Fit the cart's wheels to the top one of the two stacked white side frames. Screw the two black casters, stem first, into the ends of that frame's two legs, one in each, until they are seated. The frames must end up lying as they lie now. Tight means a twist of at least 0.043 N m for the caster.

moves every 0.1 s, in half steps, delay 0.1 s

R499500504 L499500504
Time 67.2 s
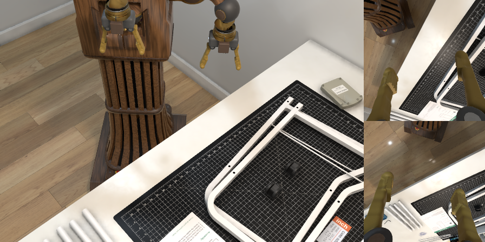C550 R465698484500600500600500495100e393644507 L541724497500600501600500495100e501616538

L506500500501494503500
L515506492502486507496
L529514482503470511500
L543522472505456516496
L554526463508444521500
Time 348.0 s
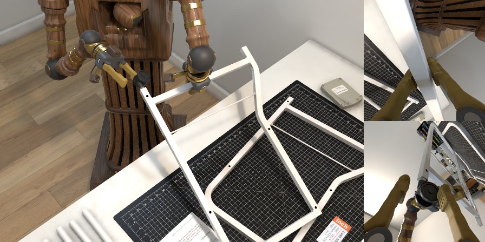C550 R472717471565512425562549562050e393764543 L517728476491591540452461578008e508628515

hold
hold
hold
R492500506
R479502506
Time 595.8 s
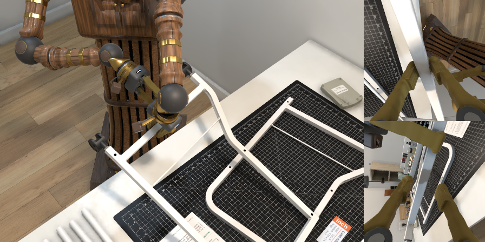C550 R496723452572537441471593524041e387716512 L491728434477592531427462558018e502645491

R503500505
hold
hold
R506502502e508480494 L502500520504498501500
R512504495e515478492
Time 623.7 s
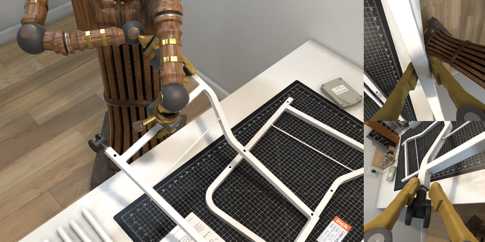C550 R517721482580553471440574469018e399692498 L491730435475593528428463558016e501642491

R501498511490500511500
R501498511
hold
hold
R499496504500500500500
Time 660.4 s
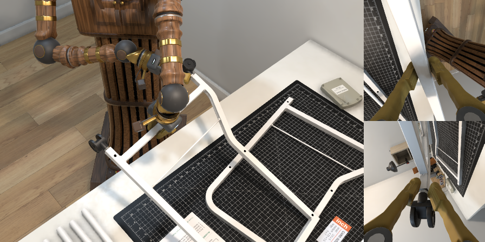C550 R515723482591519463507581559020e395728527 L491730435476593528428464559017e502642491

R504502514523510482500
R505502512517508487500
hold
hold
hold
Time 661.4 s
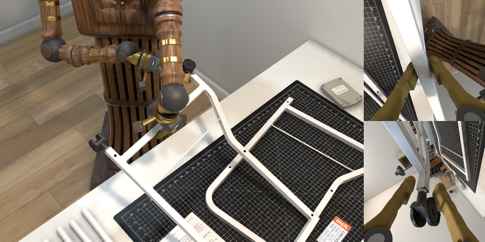C550 R516724483590515460519571567033e398733534 L491730435476593528428464559017e502642491

hold
R504500508503502497500
R507502511506504496497
R509500511506504494500
R509498511506504496492
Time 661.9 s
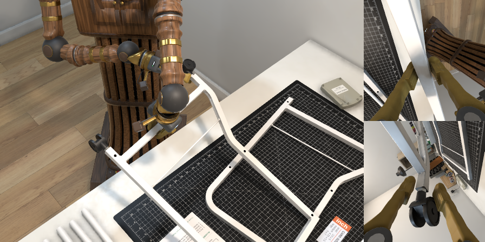C550 R517724483590514459521570569030e399734536 L491730435476593528428464559017e502642491

hold
hold
hold
hold
hold
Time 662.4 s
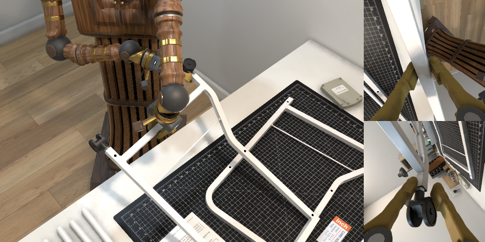C550 R517724484590513457523568570025e401735539 L491730435476593528428464559017e502642491

R503496505
R504494506
hold
R502496507498500499495
R501496504
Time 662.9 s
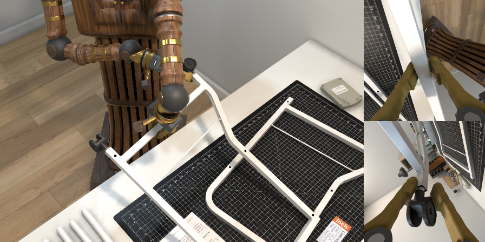C550 R518724484590513457523568570025e402735539 L491731435476593528428464559017e502642491

R501496504498498499490
R501494504500498500490
R502496507500498500491
R503496509
hold
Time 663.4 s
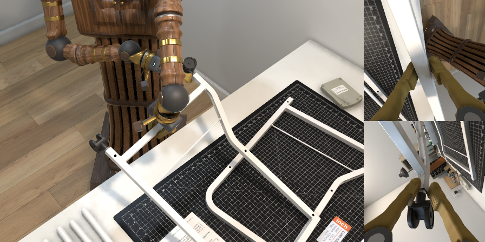C550 R517723482589513457524568569014e402735538 L491730435476593529428464559017e501642491

hold
R497502510500498500505
R491506508496496505500
R492502506473482525500
R497492503445468547500
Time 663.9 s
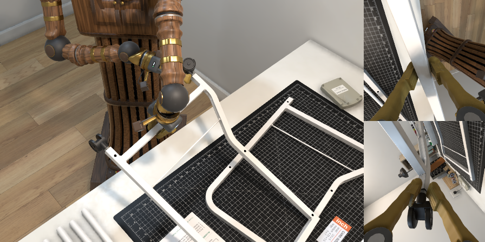C550 R516724482589514457522570568011e401735538 L491730435476593528428464559017e501642491

R500486500423458563500
R502486501417456568500
R503486503416456570500
R504488501416458572500
R505488504416458572500
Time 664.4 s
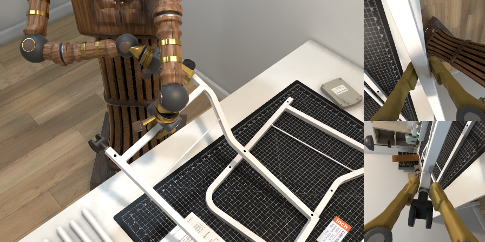C550 R517722482589536471467593516019e393710509 L491730435476593528428464559017e501642491

R506488506416456572500
R508488507416456572500e565314449
R508490509422460567500e576328472
R504494508445472547500e558382489
hold
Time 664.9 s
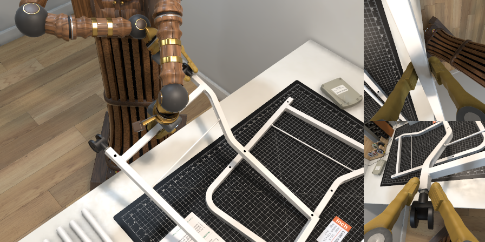C550 R518719482573559465432553449018e405672493 L491730435476593528428464559017e501642491

R499498504493496508500
hold
hold
R498504506506504496500
R496508507511506491500
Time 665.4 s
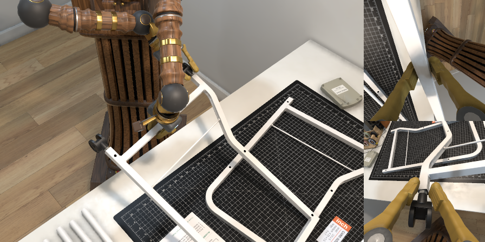C550 R518719482570562464431545444018e409664493 L491730435476593528428464559017e501642491

R496510507511506491500
R499508508508504494500
hold
R501502509
hold
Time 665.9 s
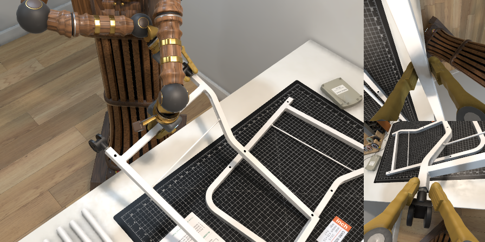C550 R518720482572560465431552449018e407668493 L491730435476593528428464559017e501642491

hold
hold
hold
R501502504
R501502504498500499490
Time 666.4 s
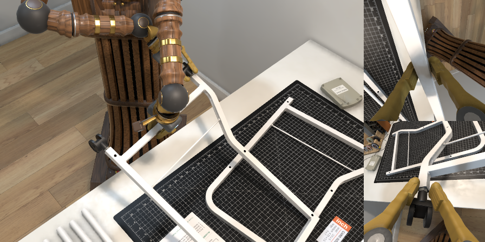C550 R518720482572560465431552449018e407668493 L491730435476593528428464559017e501642491

hold
hold
hold
hold
R498500506500500500495
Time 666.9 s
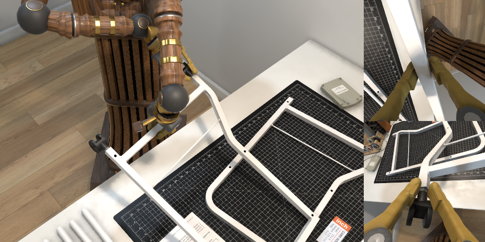C550 R518721482572560465432552449013e407669493 L491731435476593528428464559017e501643491

hold
hold
L500494513
hold
hold
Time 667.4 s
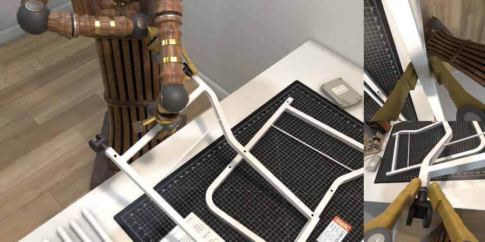C550 R518721482572560465432552449013e407669493 L491731435476593528428464559017e501643491

R498502506517508487500
R498504506534516473500
R496506505546522462500
R496506505548524461500
R498506506548526461500
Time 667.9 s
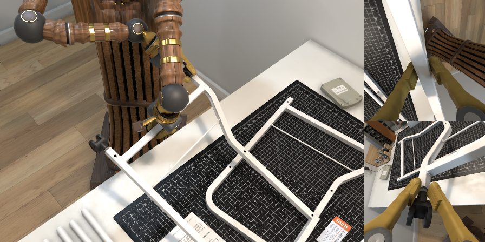C550 R518721482578554469438571468013e402678494 L491731435476593528428464559017e501642491

R499504508546524462500
R499504508531516474500
hold
hold
R503500509501500498500
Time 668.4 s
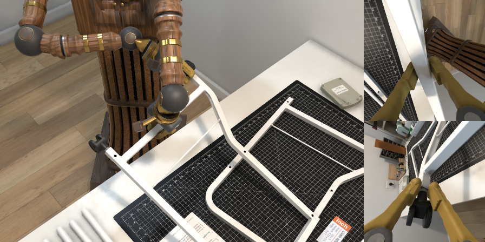C550 R517722482584545470451587495013e396695499 L491731435476593528428464559017e501642491

hold
hold
R501502509514506488500
R501504509528512478500
R499504508526512477500
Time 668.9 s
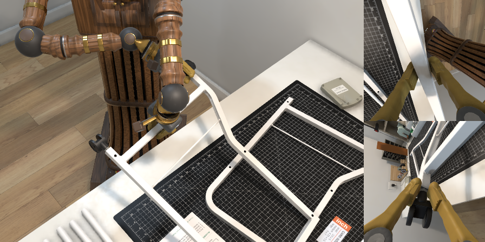C550 R517722482585543470455589501013e396696500 L491731435476593528428464559017e501642491

hold
hold
hold
R498500506500500500510
R495500503505502497506
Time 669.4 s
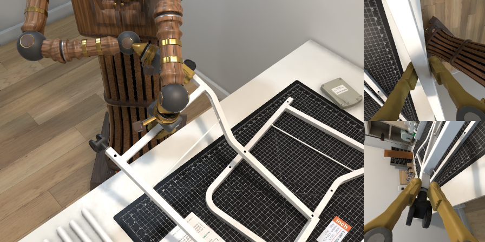C550 R517722482587539470462592511012e394704503 L491731435476593528428464560017e501642491

R495504503528512480500
R496506505552526456500
R499510510570536441500
R498510512575540436500
R500510513578540435500
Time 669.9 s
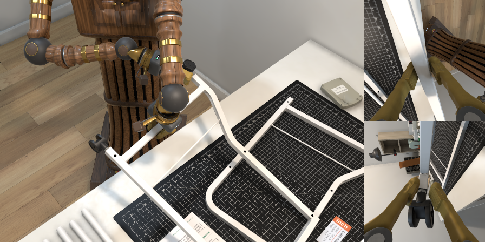C550 R516723481591526467491589544019e393718514 L491730435476593528428464559017e501642491

R502508513572538439500
R501506511550528457500
R499502508524514478500
hold
hold
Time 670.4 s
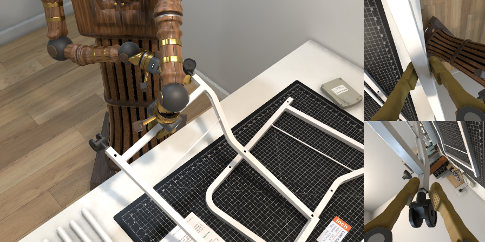C550 R516725483589511455529561573018e401738541 L491730435476593528428464559017e501643491

hold
R503498505500500500500
hold
hold
R503496505
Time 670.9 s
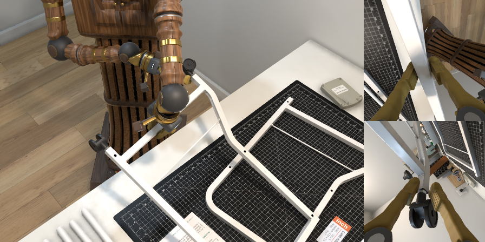C550 R516725483589511455529561574018e402738541 L491731435476593528428464559017e501642491

R506494506497500501500
R508492507
R508492509
hold
hold
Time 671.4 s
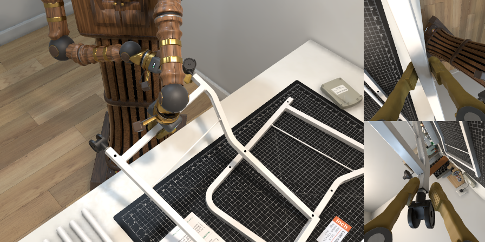C550 R517724483589511455529562573019e403738541 L491731435476593528428464559017e501643491

hold
hold
R500498506
R501498509
hold
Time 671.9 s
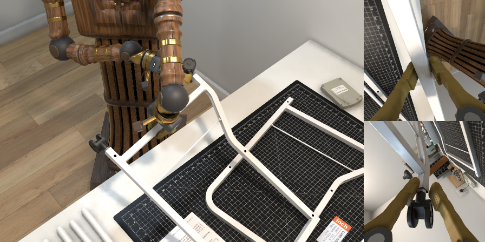C550 R517724483589511455529562573019e403738542 L491731435476593528428464559017e501643491

hold
hold
R501498509500500500506
R503496509
hold
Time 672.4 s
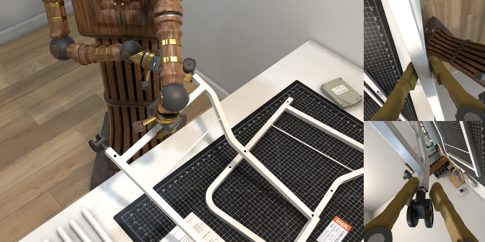C550 R517724483588511455529562573025e403738542 L491731435476593528428464559017e501642491

R504498508
hold
hold
hold
hold
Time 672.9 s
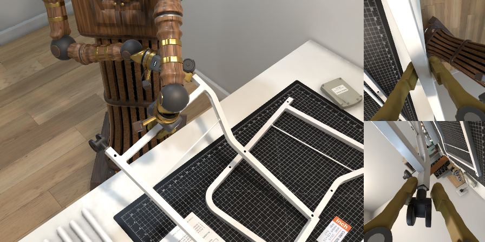C550 R518724484588511455530562573025e404738543 L491731435476593528428464559017e501643491

hold
R499500504497498501496
R499500502497496501484
R497500501
R499498504
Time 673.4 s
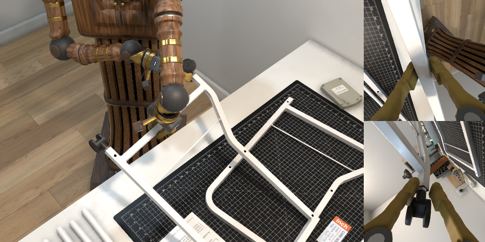C550 R518724483589511455529563572019e404738542 L491731435476593528428464559017e501643491

hold
hold
hold
hold
R500500506511502493500
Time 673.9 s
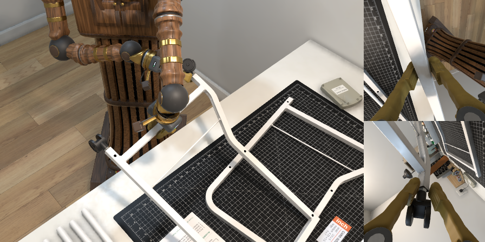C550 R518724483589510455529563572017e403738542 L491731435476593528428464559017e501643491

R502500507521508486500
R502500507527510481500
R502500507525510481500e529508533
R500502506519506487500
hold
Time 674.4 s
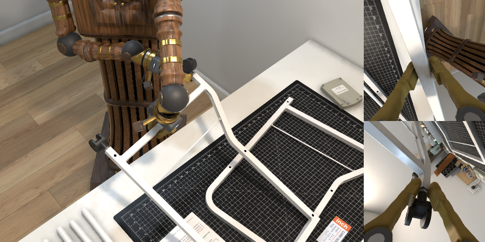C550 R518724483586507450541548578013e408741550 L491731435476593529428463559017e501643491

hold
hold
R504498508500498500490
hold
hold
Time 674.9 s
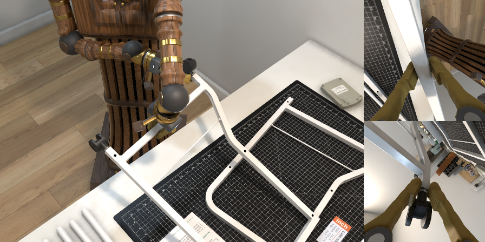C550 R517724483586507450542545579012e409741553 L491730435476593528428463559017e502642491

hold
R502498507497500501500
hold
hold
hold
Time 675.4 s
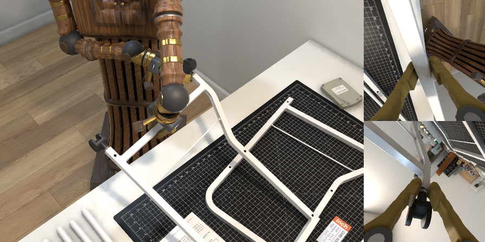C550 R517724483586507450542545579012e409741553 L491730435476593528428463559017e502642491

hold
R504496508e484488453
Re475484439
Re470480431
R502498507503500497500
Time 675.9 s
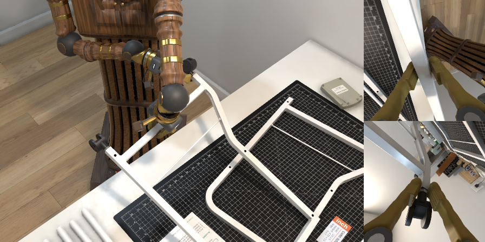C550 R517724483586507449542545578012e408741550 L491730435476593528428463559017e501643491

R503498509512504489500
R503498509518508483500
R505498510523510480500
R503498509518508485500
R504498508511506491500
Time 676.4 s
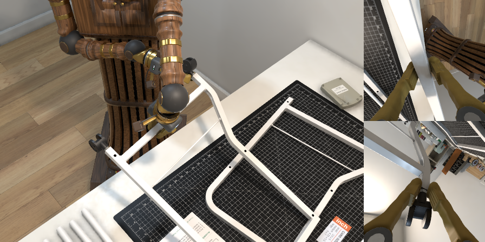C550 R518724483584505446550532580007e409741553 L491730436476593529428463559017e501643491

R502498507503502497508
hold
hold
hold
R499496502500500500500 L501498511
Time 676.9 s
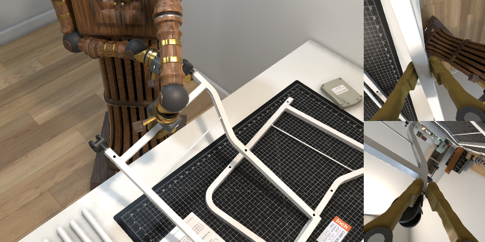C550 R518724484583505444553528580006e412742557 L491731435476593529428463559017e501643491

R497498503499500502504
R493504502495498503500
R491512503489494507504e478494464
R487516500483492513500e469492454
R486518498477488520504e460488441
